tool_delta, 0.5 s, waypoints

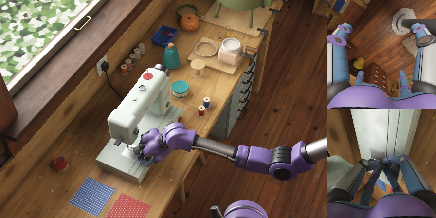R -143 1541 1098, -57 77 30, 15 45 -88, 14, tips 0 -9 178, 23 -2 178, -2 24 178, -10 3 179. L 133 1076 392, 0 100 0, 38 0 92, 195, tips 0 110 179, 110 0 179, 0 -110 179, -110 0 179. Camera 1629, -2 76 65, 100 3 0

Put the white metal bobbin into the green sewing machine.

R502503505500500500496t500500499i497502498m502497499r503499498
